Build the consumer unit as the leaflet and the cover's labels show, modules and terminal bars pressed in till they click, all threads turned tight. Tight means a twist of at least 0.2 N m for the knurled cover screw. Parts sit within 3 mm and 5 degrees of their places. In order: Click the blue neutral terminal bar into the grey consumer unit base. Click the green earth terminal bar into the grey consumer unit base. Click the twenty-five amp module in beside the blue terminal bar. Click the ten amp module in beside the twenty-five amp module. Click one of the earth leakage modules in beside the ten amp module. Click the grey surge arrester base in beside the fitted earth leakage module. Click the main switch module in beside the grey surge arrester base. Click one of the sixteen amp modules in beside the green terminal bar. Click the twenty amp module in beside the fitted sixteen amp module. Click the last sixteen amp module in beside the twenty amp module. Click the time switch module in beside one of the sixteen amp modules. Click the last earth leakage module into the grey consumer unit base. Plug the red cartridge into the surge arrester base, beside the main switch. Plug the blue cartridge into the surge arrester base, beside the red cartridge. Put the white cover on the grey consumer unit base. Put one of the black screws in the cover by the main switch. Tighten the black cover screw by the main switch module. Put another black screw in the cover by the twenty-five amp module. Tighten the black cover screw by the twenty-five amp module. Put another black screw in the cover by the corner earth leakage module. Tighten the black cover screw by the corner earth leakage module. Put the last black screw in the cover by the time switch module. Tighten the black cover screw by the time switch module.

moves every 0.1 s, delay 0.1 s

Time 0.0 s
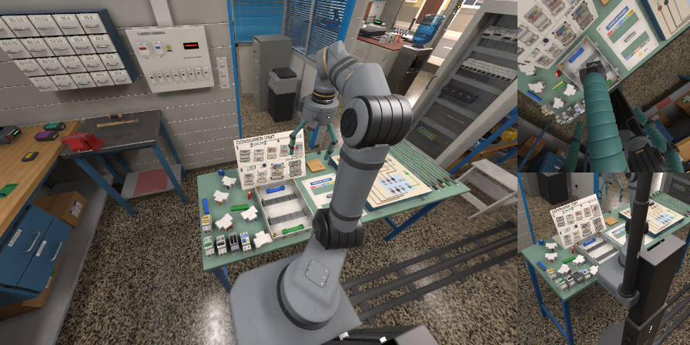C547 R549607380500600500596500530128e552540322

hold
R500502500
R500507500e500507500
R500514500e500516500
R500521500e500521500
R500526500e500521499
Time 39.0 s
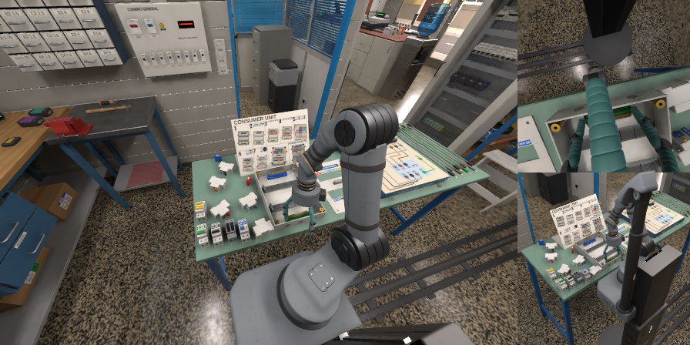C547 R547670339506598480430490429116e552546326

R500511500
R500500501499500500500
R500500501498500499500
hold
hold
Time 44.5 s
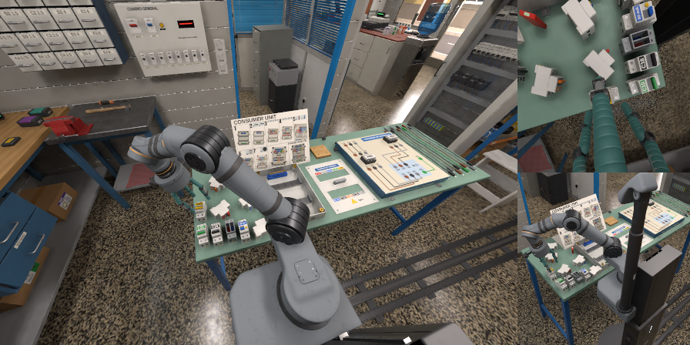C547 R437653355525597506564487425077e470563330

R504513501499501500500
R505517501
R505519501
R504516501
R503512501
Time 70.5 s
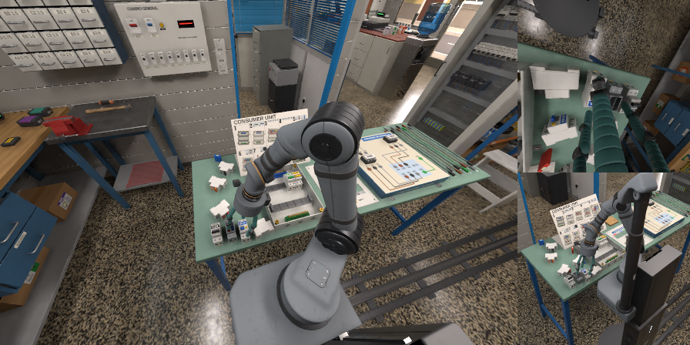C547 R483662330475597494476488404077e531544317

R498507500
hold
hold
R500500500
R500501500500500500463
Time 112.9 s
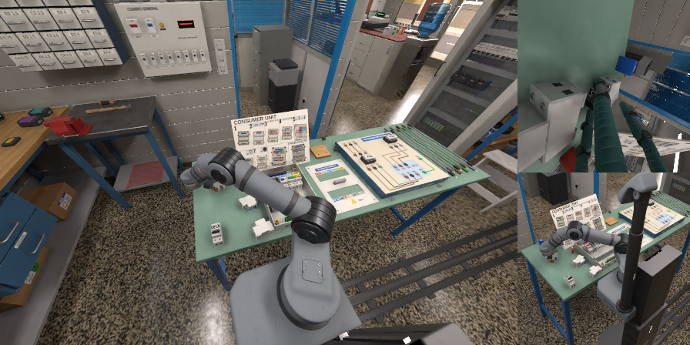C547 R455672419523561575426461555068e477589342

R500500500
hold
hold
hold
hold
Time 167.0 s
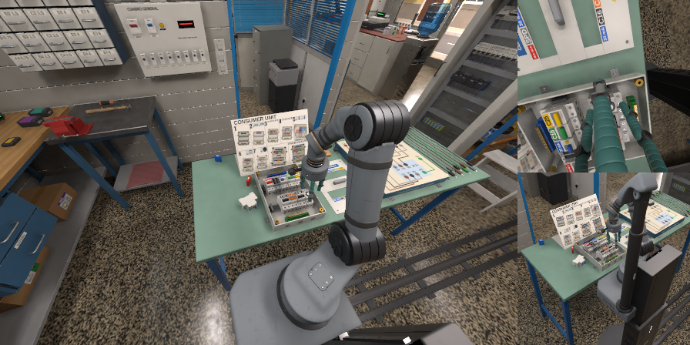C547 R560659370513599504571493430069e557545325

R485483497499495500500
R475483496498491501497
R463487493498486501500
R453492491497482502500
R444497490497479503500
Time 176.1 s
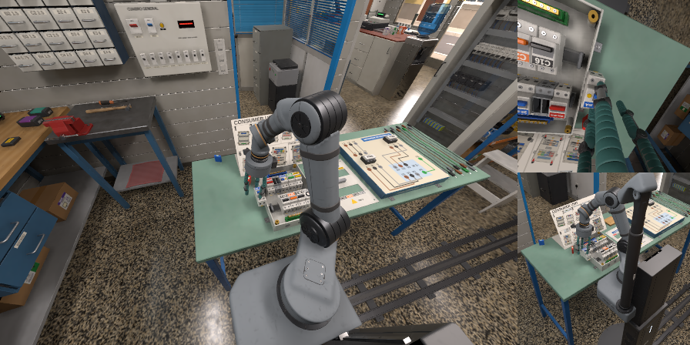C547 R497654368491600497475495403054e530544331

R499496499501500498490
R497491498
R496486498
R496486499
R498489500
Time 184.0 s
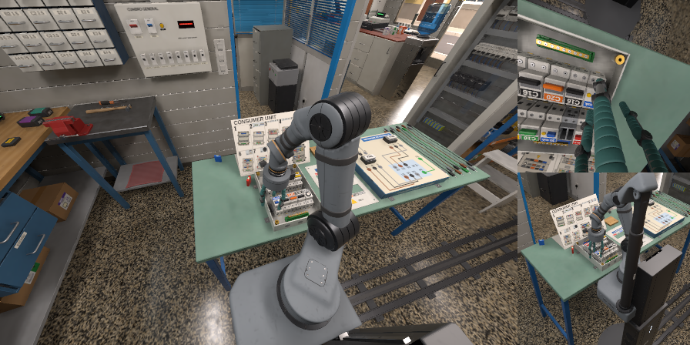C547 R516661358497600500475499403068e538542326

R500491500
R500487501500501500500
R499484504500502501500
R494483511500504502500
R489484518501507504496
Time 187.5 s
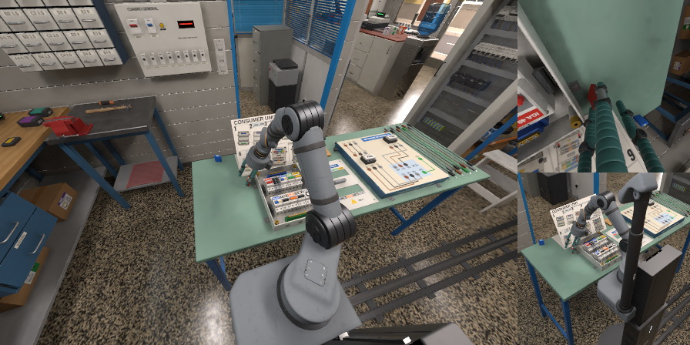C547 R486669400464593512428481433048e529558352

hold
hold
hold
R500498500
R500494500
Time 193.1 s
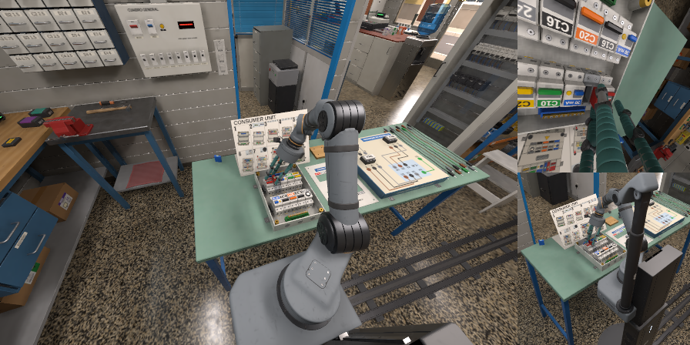C547 R518658389461592491478481404044e551555349

R498510501
R498510500
R498510500
R497511500
R497513500
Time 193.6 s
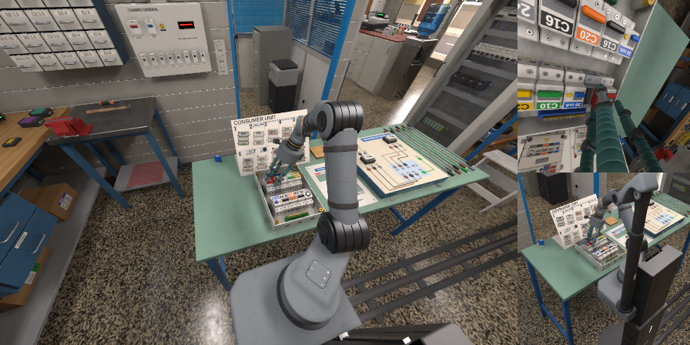C547 R518659389462592491478481404044e550556350

R500501501500500500500
hold
hold
hold
R499501501
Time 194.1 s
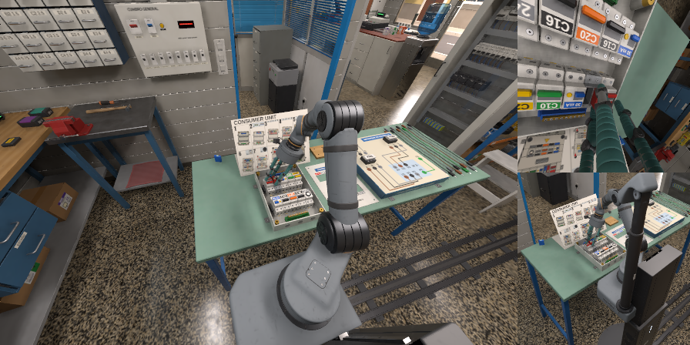C547 R518659389462592490478481404044e550556349

hold
R499501501500499501500
R499499501
hold
R499498500
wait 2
R500500500500500500500
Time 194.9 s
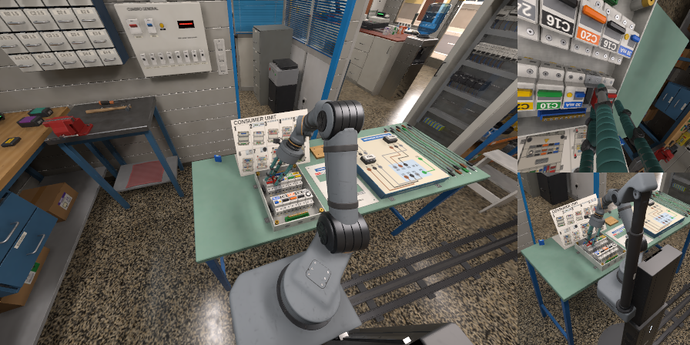C547 R518659389462592490479481404044e551556349

hold
hold
hold
R500500500500500500516
hold
hold
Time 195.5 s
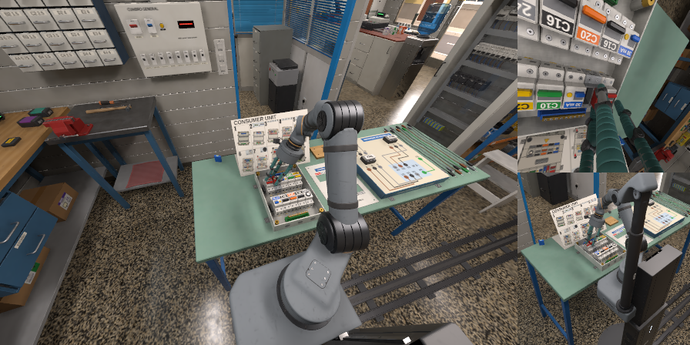C547 R518659389462592490478481404047e551556349

hold
hold
hold
R500499500
R501496500
R502492501
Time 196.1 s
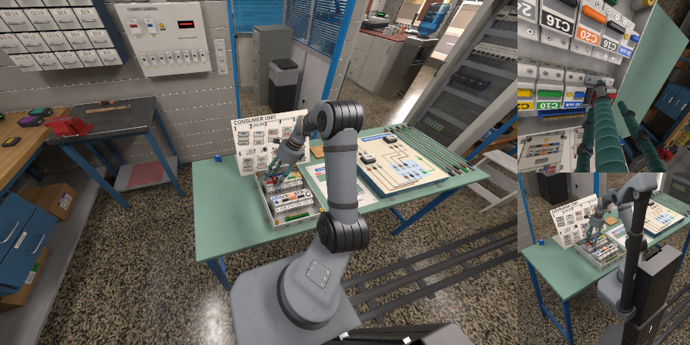C547 R518658389462592490478481404060e551555349

R503488502500499501500
R503486503501498500500
R499485504503495499500
R493485506506491498504
R484487508509486497500
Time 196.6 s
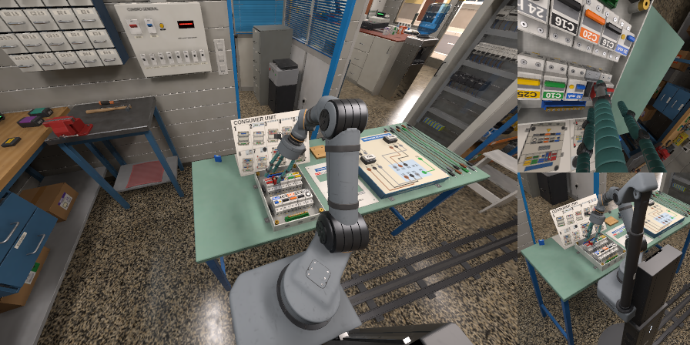C547 R519652390463592491482483403060e551554347

R477491509512482495500
R470496511515478494500
R464499512516474494500
R461500513517473493500
R461500514517473492500
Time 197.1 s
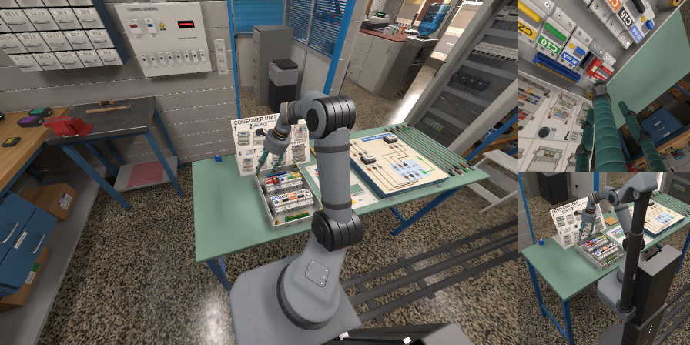C547 R504648396474596502523508403064e537551344

R461500513516472491500
R461500513515472490500
R460500514514472489500
R460499514514473488500
R461500513514473487500
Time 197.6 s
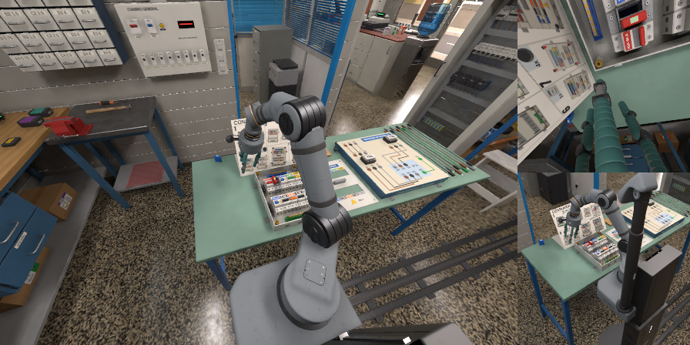C547 R485648403485597517566522428064e524552344

R461500513513473486500
R461499513511473485500
R461499514511473484500
R462500515510474484500
R463501516509475484500
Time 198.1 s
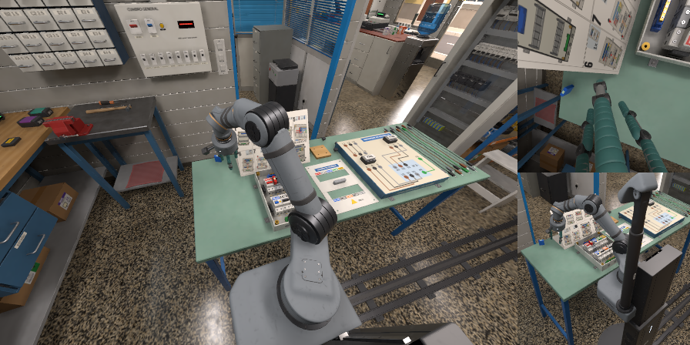C547 R462648411499594535598508481064e499559346

R466504522509477484500
R469508527508480485500
R474511533507484488500
R479513536505487490500
R486514536504490493500
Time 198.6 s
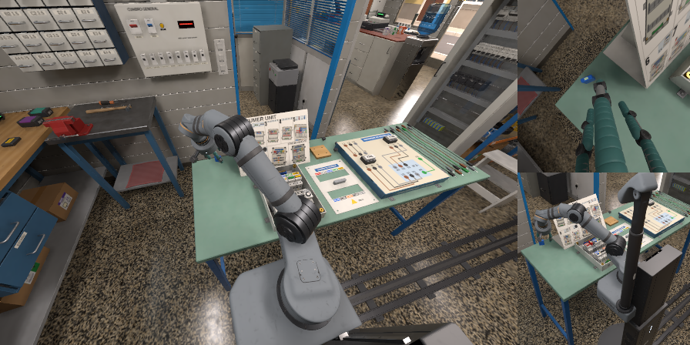C547 R445652425508587548597481518064e479572352

R490513532503493495500
R494510525502496497500
R496507516502498499500
R499503509
hold
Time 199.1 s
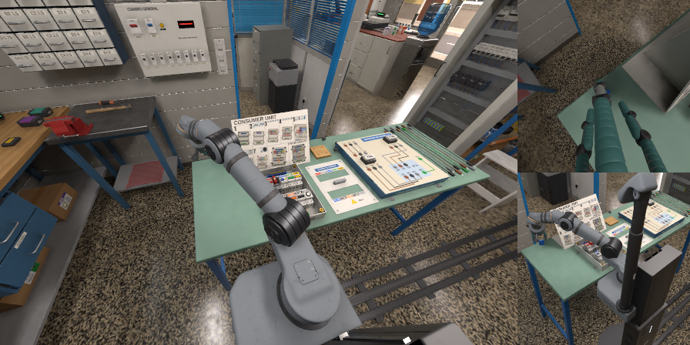C547 R441657438510585552593473527064e473583357

R501499501500500500500
hold
hold
R500504502
R501507505
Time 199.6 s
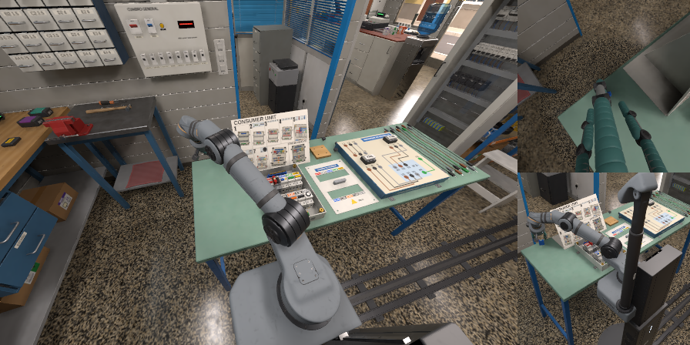C547 R441657439510585552593473527064e473584358

R501512508500499500500
R501516510
R502517511
R501515510501500501500
R501510507
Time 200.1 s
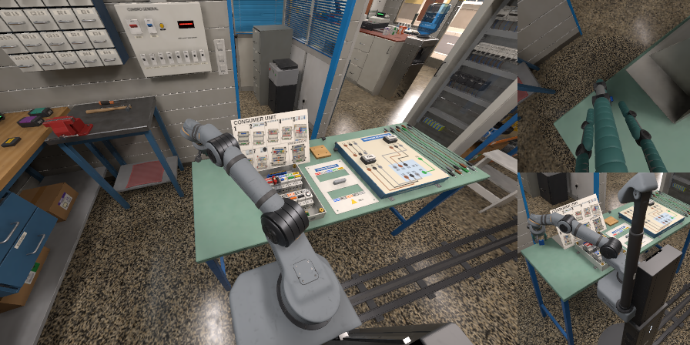C547 R442665443509585552592473527064e472591361

R501506504
R501503502
hold
hold
hold
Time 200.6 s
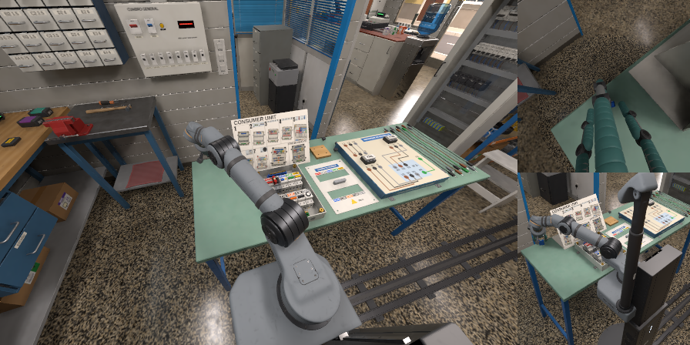C547 R442667445509585552593474527064e472592362

R500500500500500500467
hold
hold
hold
hold
hold
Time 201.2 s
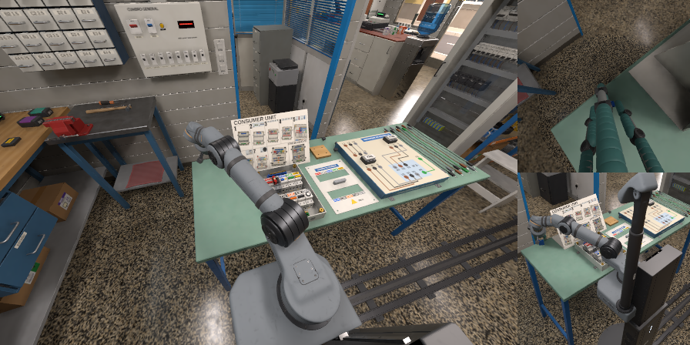C547 R442667445509585552593474527045e472592362

hold
hold
R500499500
R500496500
R500491500
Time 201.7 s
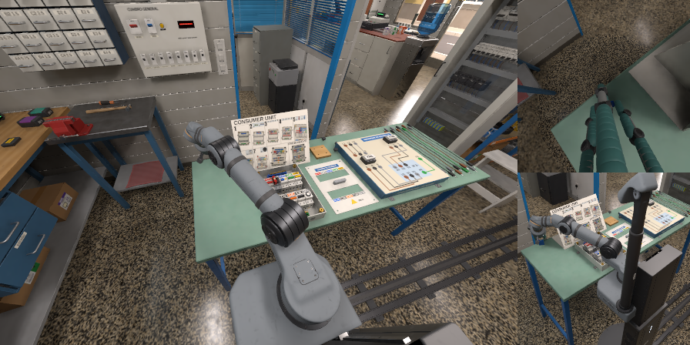C547 R442667445509585552593474527044e472592362

R500485500
R500481500
R500484499
R499489500
R500495500
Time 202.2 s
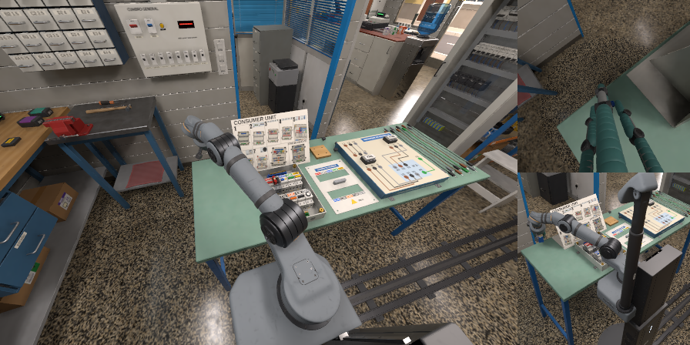C547 R442659445509585552593474527044e472588361

hold
hold
R501495497
R502490492
R504481486499502500500
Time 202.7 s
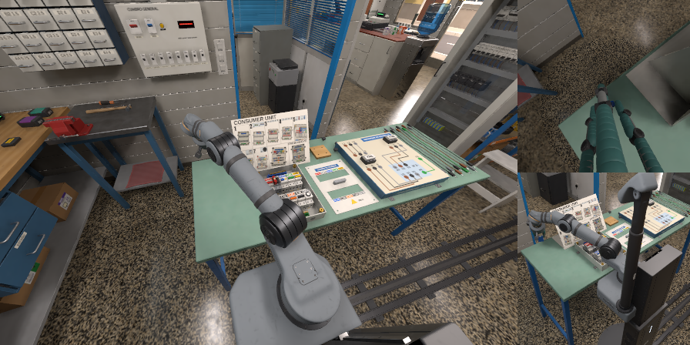C547 R442658444509585552593474527044e473587360

R506474481499503500500e509477489
R508466475499503500500
R512461470498505500500
R518461467498507500500
R523466467498509500500
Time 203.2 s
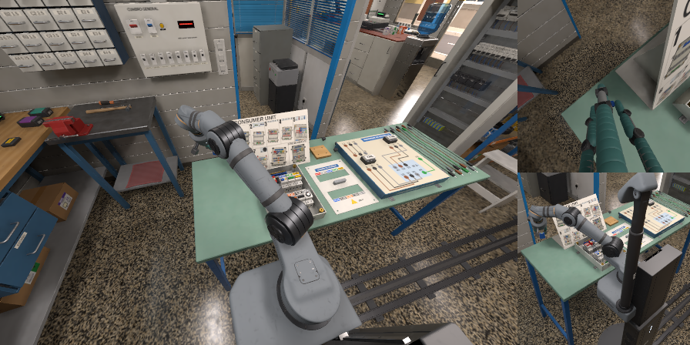C547 R446641432511585551594475522044e480569351

R532473468498513500500
R541480471497516500500
R548489473497519500500
R554495475497521500500
R558499476497523500500
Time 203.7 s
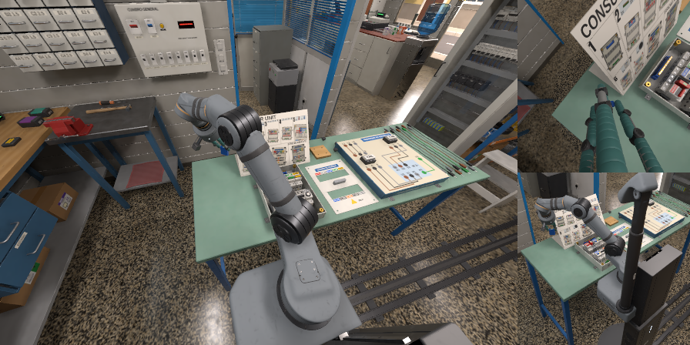C547 R463630417521587545597476501044e490557344

R559500477498523499500
R560501476499523498500
R560501476500523498500
R561500476500524498500
R559501477501523497500
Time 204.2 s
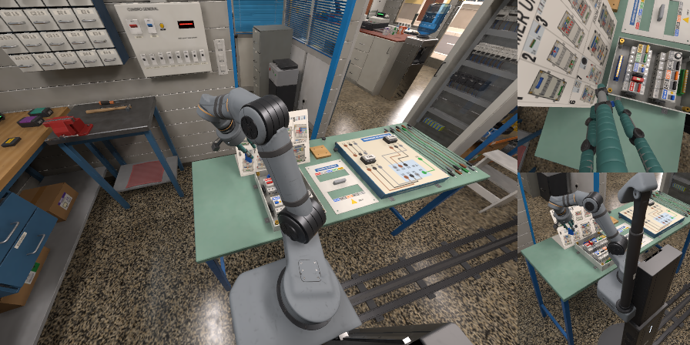C547 R494629404537587532589475463044e505549339

R555506478501521496500
R548512481501519496500
R539519485501516497500
R529525489501512498500
R518527492501508499500
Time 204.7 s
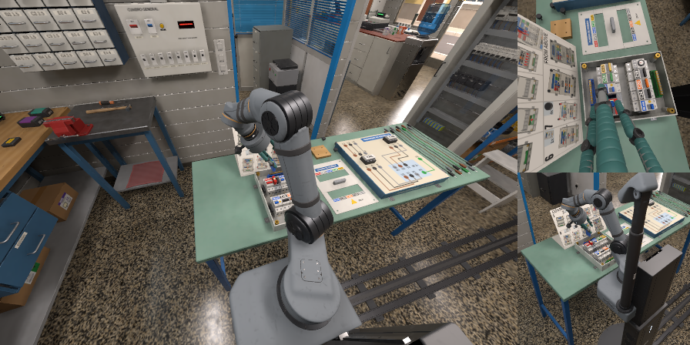C547 R523635393552584517567473431044e516547338

R510526495
R504521498500502500500
R501515500
R500508500
hold
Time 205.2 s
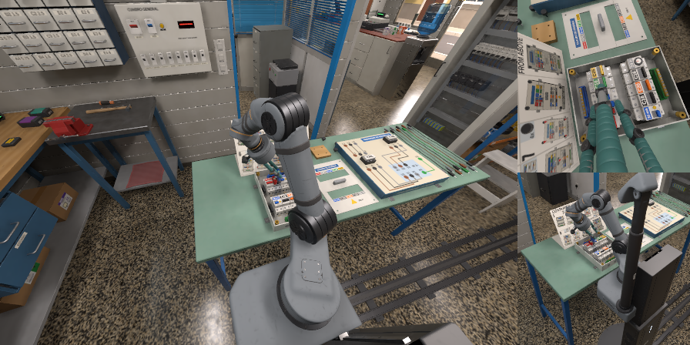C547 R527646391554583515563472427044e515549342

hold
R500500500
hold
R499501501
R499502501499499501500
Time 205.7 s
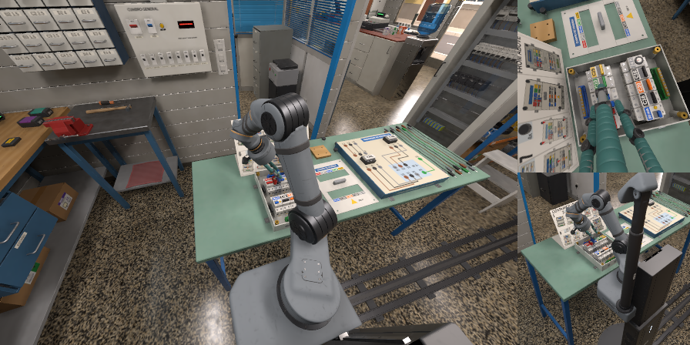C547 R527647391553583515563473427044e515550342

R499504501
R500505501
R500506500
R500506500
R500506500
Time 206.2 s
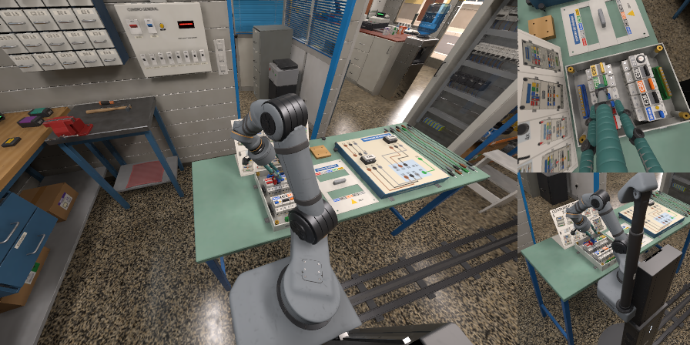C547 R527649391552584514564473428044e514550343

R500505500
R500505500
R499506500
R499508500
R499511500
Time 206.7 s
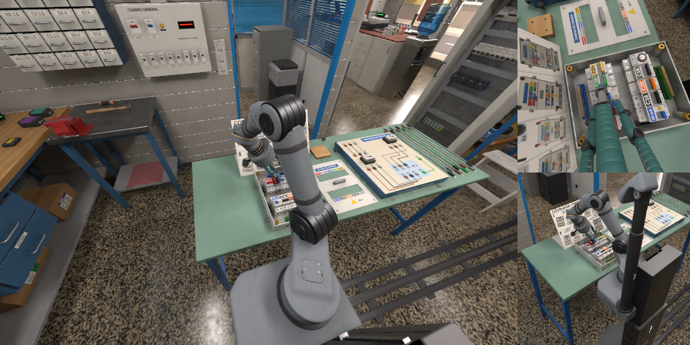C547 R526651392553583515564472428044e513551345

R500513500
R500501501
R502500502499500501500
hold
hold
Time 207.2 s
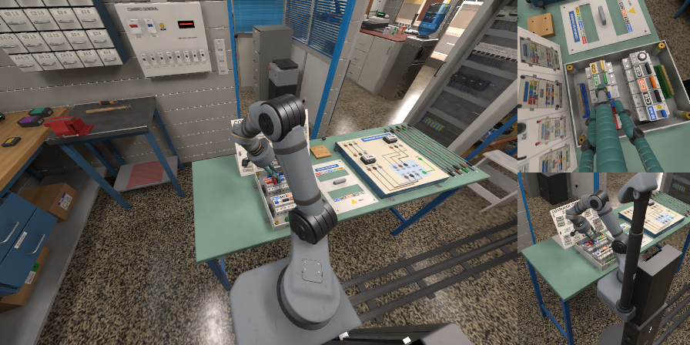C547 R526651391552584514564473428044e514551343

hold
hold
R500499499
R500498499
hold
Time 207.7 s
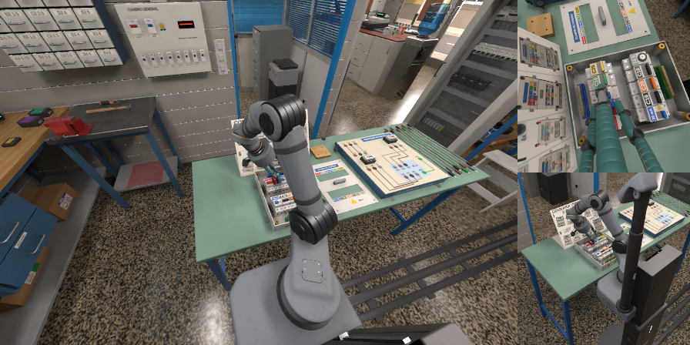C547 R526650391552584515564473428044e514551343

hold
hold
R500499500
R500497500
R500496500
R500495500
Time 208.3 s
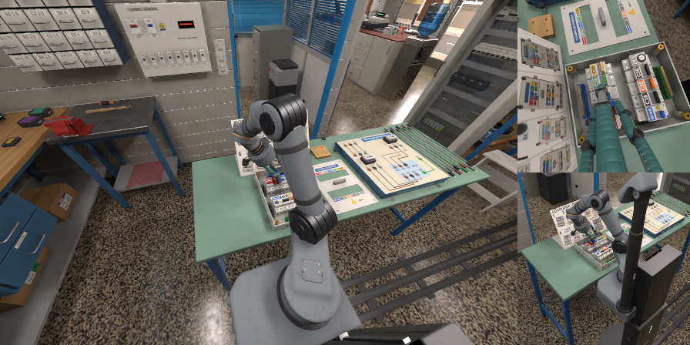C547 R526649391552584515564473428044e514550343

R500494500
R500494500
R500496500
R500497500
hold
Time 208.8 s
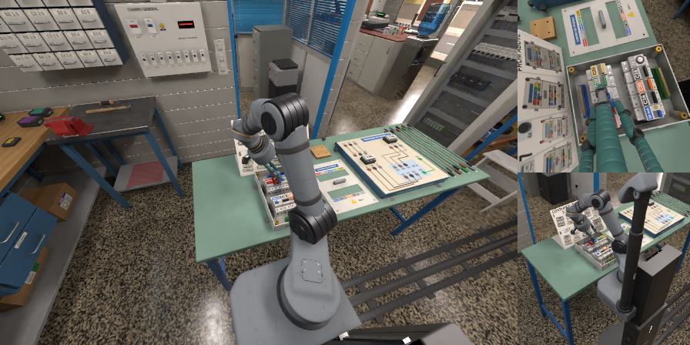C547 R526647391552584515564473428044e515549342

hold
hold
R501501500499501503500
R501502500498501506500
R502503500498501507500
R501504500499500505500
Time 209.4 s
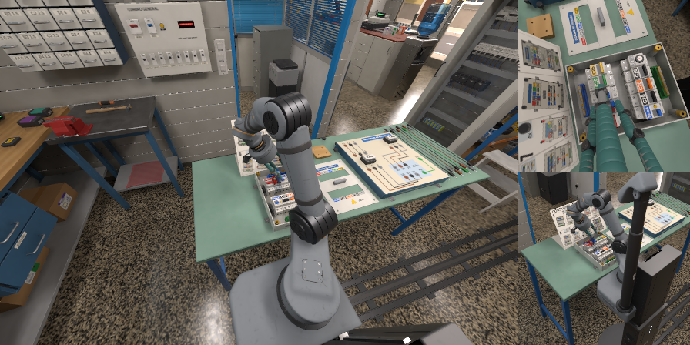C547 R527647391549586513564474428044e517549342

R501505500500500503500
R500506500
R500506500
R499506500
R499506500
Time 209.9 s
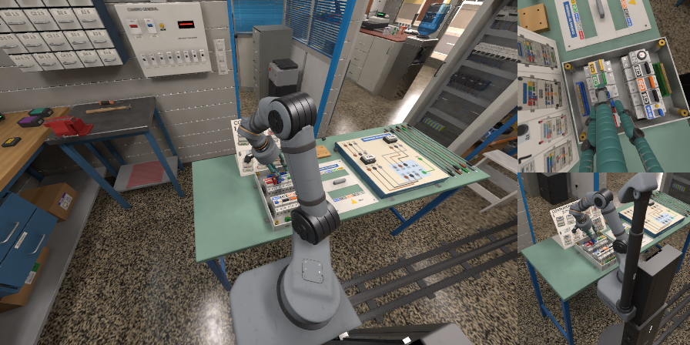C547 R527650391545589513565477428044e519549342

R500506500
R500505500
R500506500
R500507500
R500508500
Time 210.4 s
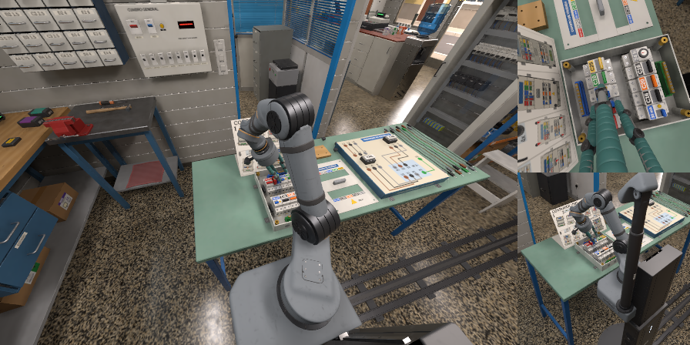C547 R527652391545589513565477428044e518550343

R500509500
R500509500
R501509500
R501509500
R501508501
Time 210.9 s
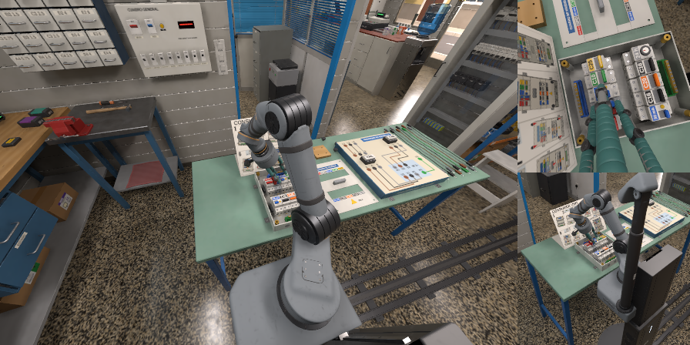C547 R527655391545589513566477428044e517551345

R501508501
R501508501
R502508501
R502507501
R502509501
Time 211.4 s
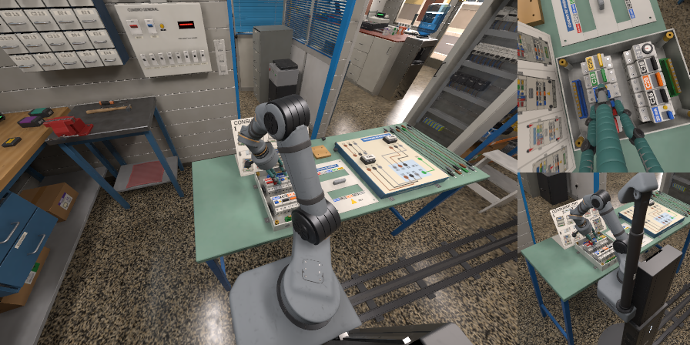C547 R527657392545589513565477428044e517552346

R503511501
R500501502
R500501501
hold
hold
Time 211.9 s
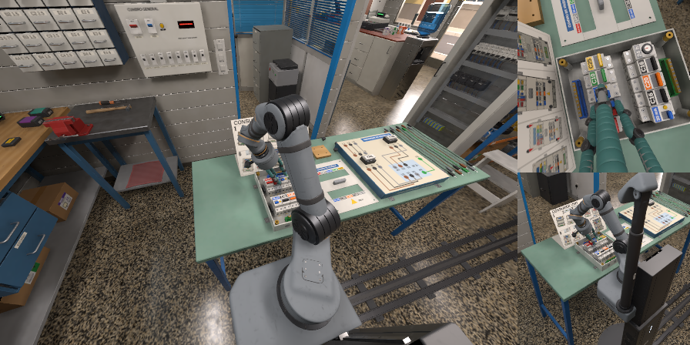C547 R527657391545589512565477428044e517552345

hold
hold
R501501501
R501500500
R501499500
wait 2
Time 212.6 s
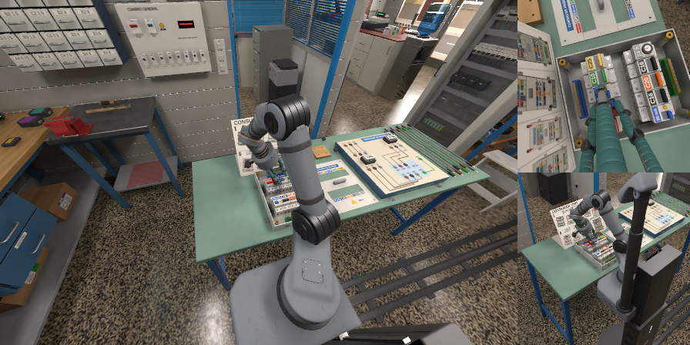C547 R527657391544589512565477428044e517552345

R501498500500500500516
hold
hold
hold
hold
hold
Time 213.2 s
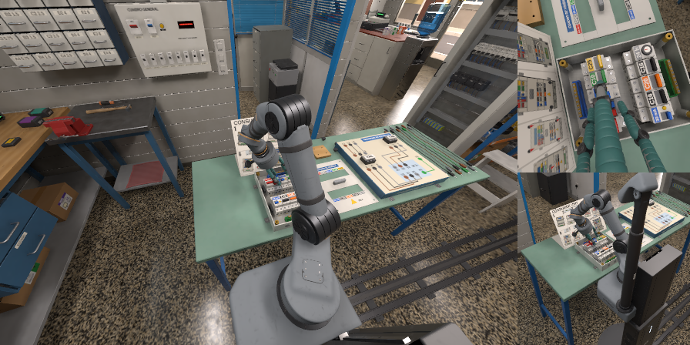C547 R527657391544589512565477428060e517551345

R499499500
R497495499
R494489498
R491483497
R489479497
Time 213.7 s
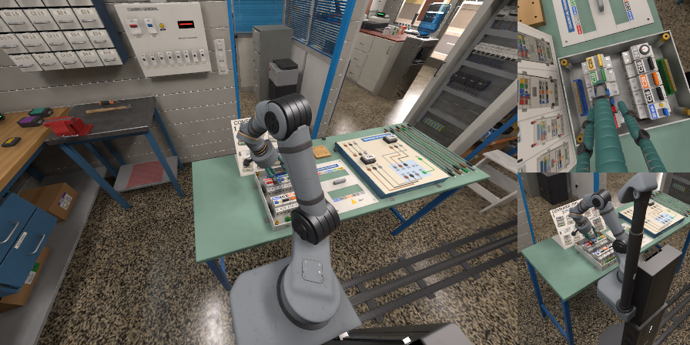C547 R525653391544589512565477428060e517551344

R490476497
R493479497
R496484499
R498490500
hold
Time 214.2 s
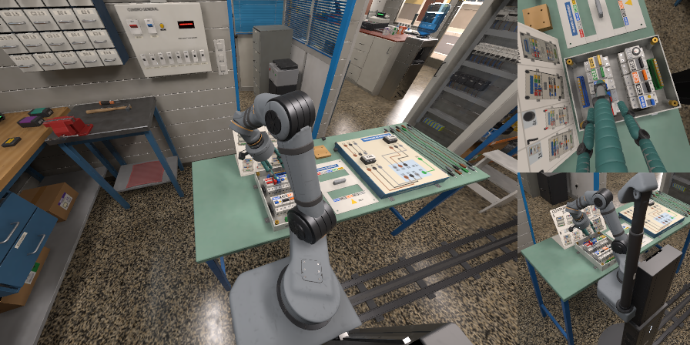C547 R521643390544589513566477428060e517547339

hold
hold
B500497500
B500489500
R501500500 B499478500
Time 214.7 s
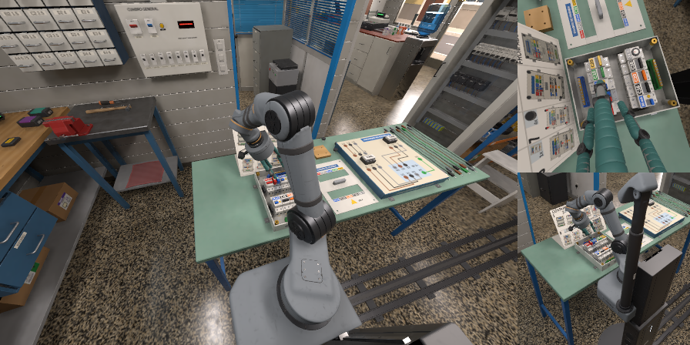C547 R521642390545588513565477428060e518547339

B499466500
B499455500
B498447500
B498440500
B499436500
